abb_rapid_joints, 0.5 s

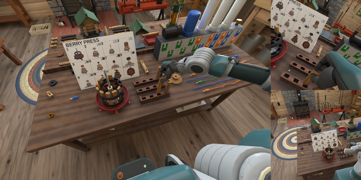R joints 103 89 -114 125 68 -44 48, 457 -274 181, 0 24 -97, 100 2 1, 0, tips 15 36 124, 16 58 125, 6 44 67, -10 40 59, -21 40 54. Torso joints 720. Base. Camera 121 -27 631, 56 -17 -81, -29 -96 0
MoveAbsJ [103.3,89.0,-113.9,125.0,67.8,-44.3,47.7], vmax, fine, tool0;
g_MoveTo 0.1;
Set_thumb [15.1,36.2,123.9];
Set_index [15.8,58.5,125.0];
Set_middle [6.4,44.0,66.5];
Set_ring [-9.8,40.4,58.9];
Set_little [-21.2,39.7,53.7];
Set_torso [720.2];
Set_base [0.0,0.0,0.0];

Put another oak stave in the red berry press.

MoveAbsJ [112.6,72.2,-114.4,124.0,72.0,-50.0,58.5], vmax, fine, tool0;
g_MoveTo 0.2;
Set_thumb [16.1,44.3,121.6];
Set_index [17.2,50.3,122.4];
Set_middle [6.4,45.1,62.7];
Set_ring [-9.8,41.9,56.7];
Set_little [-21.2,40.8,51.3];
Set_base [0.0,0.1,0.0];
